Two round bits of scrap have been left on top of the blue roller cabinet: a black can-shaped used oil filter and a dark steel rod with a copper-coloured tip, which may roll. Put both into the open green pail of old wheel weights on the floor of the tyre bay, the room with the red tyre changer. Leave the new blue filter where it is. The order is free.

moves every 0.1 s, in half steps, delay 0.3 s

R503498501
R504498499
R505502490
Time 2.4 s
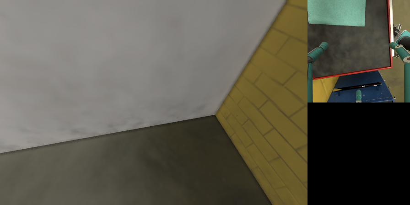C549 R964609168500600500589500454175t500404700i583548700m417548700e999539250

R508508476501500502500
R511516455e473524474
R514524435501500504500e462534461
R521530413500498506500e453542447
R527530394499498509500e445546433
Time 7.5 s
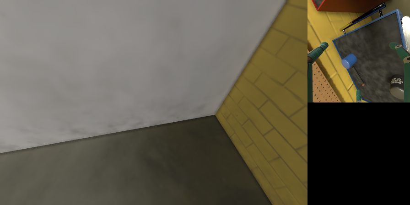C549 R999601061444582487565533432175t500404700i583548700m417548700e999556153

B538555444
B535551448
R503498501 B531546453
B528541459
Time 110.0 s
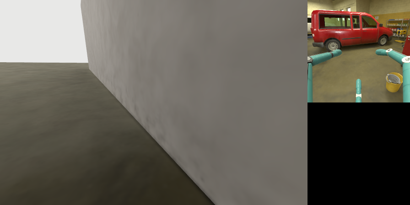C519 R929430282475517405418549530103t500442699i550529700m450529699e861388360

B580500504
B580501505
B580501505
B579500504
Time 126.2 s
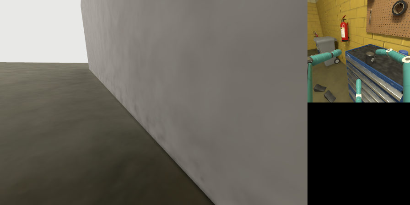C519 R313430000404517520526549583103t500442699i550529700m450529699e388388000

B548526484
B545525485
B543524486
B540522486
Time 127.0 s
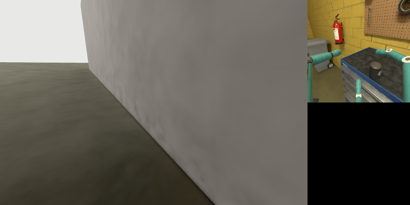C519 R274430000406517529534549580103t500442699i550529700m450529699e355388000

B526515491
B523513493
B520511494
B516509494
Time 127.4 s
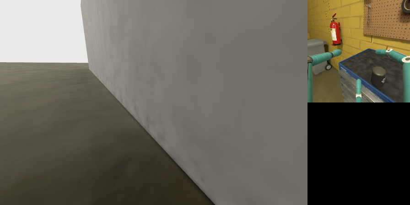C519 R261430000407517532536549579103t500442699i550529700m450529699e344388000

B513508495
B510506497
B507504498
hold
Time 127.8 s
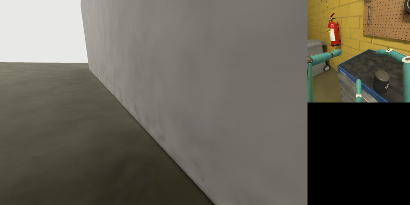C519 R254430000407517533537549579103t500442699i550529700m450529699e338388000

hold
hold
R495496512491504489500
R488496527482508475500
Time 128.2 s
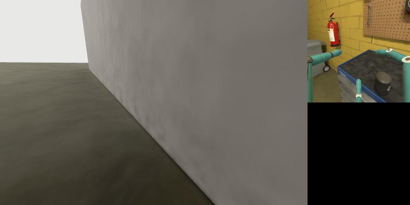C519 R252430000407517534538549578103t500442699i550529700m450529699e336388000

R485492541476510466500
R485492545473510464500
R483492545473510464500
R483494543471510464500
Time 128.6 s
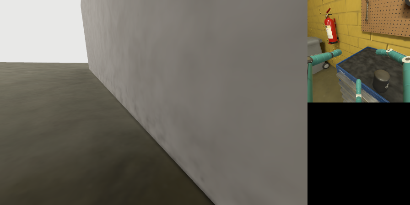C519 R251430000410526535544550574103t500442699i550529700m450529699e337388000

R481494543471512462500
R481498545473512462500
R481504545473512462500
R481514545475514462500
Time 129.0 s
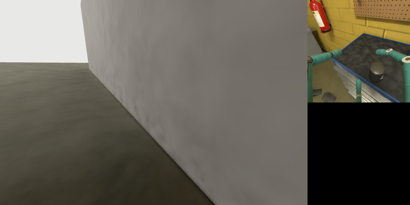C519 R248431000420550534559551563103t500442699i550529700m450529699e343388000

R481524545477516461500
R479532546479518461500
R479538546479518463500
R477542546479518463500e475518490
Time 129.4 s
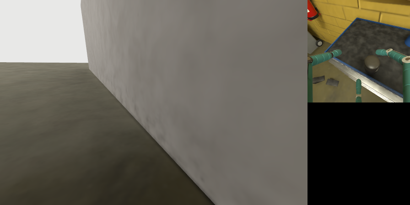C519 R246434000436571530574545551103t500442699i550529700m450529699e344390000

R477544546481518463500e471522486
R479546546481520461500e464522478
R479548548481520461500
R479544546481518463500
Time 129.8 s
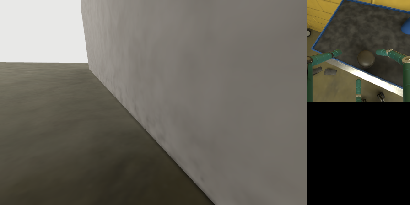C519 R243443000460588525588530536103t500442699i550529700m450529699e340393000

R486532531488512475500
R493516515493506486500
R500502502
hold
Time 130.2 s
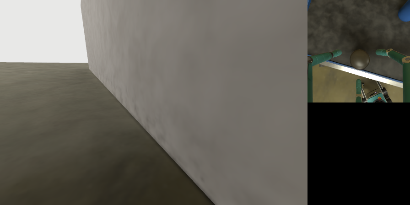C519 R241451000480596519596515525103t500442699i550529700m450529699e335397000

hold
hold
hold
hold
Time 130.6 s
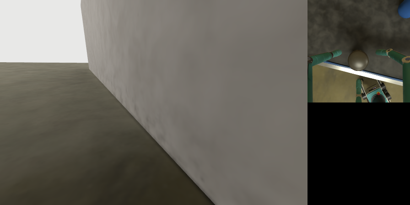C519 R241452000484597517597512523103t500442699i550529700m450529699e333399000

R502496498
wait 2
R502530496
R502564496
R504582496
R502572498502500500500e497530516
R504554496
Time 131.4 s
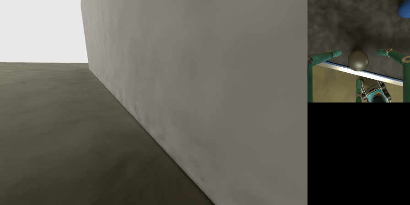C519 R241454000483597518597512523103t500442699i550529700m450529699e333399000

R504542494
R502526496
hold
R502502498
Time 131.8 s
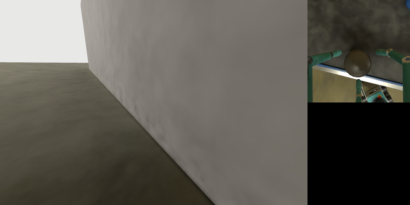C519 R241466000484597518597512523103t500442699i550529700m450529699e332404000

Rt500503500i498499500m503499500
Rt500509500i493496500m508496500
Rt500512500i490494500m511494500
R502498496t500512500i490494500m510494500
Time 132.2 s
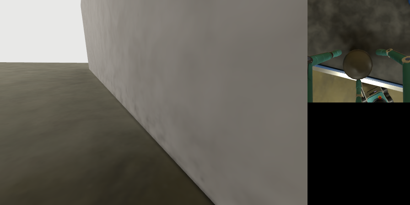C519 R241469000484597518597512523102t500442699i550529700m450529699e332406000

Rt500512500i490494500m510494500
Rt500512500i489494500m510494500
Rt500505499i494497499m507496499
Rt500516496i481489495m522486495
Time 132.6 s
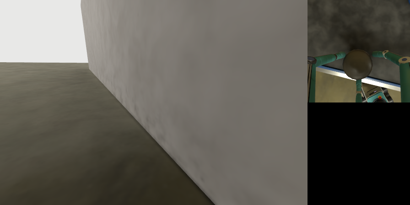C519 R241469000484597518597512523075t500457700i538522700m462522700e332406000

Rt500529492i466481489m537477488
Rt500532491i463479487m540475486
hold
Rt500530493i464478488m540474487
hold
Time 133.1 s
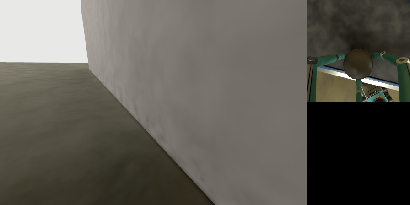C519 R241469000484597518597512523069t500459699i534520699m464522699e332406000

hold
R504484496
R508468493
R509448489m539473486
R513432485
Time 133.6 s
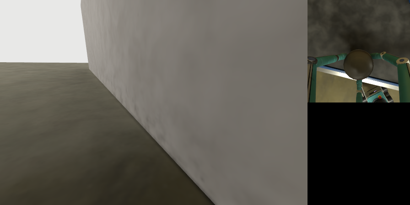C519 R241469000484597518597511523068t500460698i533520699m464523699e332406000

R517410479e509460481
R520394475500500502500e513452479
R526380464505498510500e518440477
R531380454511494517500e525440480
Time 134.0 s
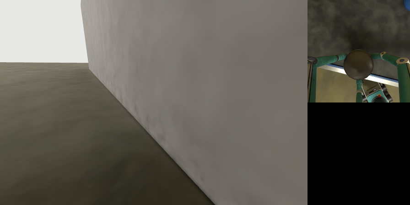C519 R243461000484597518597512523068t500460698i533520699m464522699e333403000

R528406448518488527500
R526438446522486533500
R522468446525484536500
R521482448525484538500
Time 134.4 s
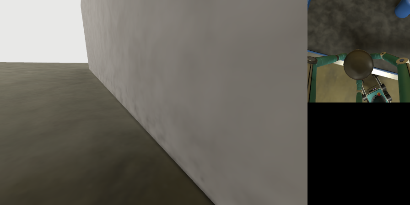C519 R246443000478595521595517525068t500460698i533520699m464522699e336394000

R519488449525482538500
R519490451525482538500
R519492451525482538500e514488503
R519494451525482538500i465477488m539472486
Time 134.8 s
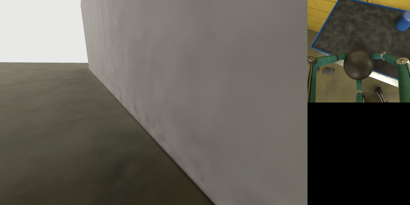C519 R248436000453583532586533539068t500460698i533520699m464522699e341388000

R519492451525482538500
R519492451525482538500
R517494453525482538500
R517494453527482538500
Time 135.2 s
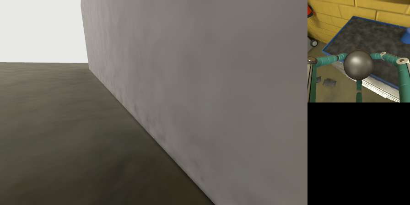C519 R249434000435567536574543551068t500460698i533520699m464522699e343386000

R517494453527484538500
R517494451527484538500
R515494453525484538500
R513496455525482536500
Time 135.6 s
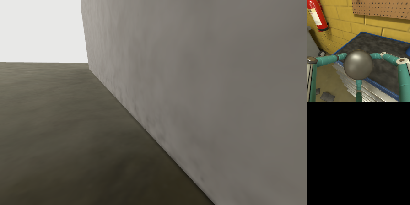C519 R251432000419545537558549565068t500460698i533520699m464522699e342385000

R510496469516488527500
R507496481
R503496492502498506500
hold
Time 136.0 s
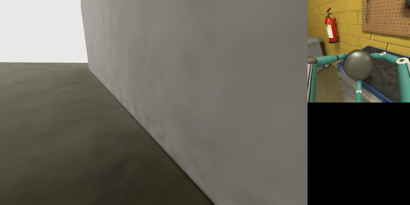C519 R252430000408521534540550577068t500460698i533520699m464522699e338385000

hold
hold
B500499499
Rt500529494i465476488m539472486 B498496497
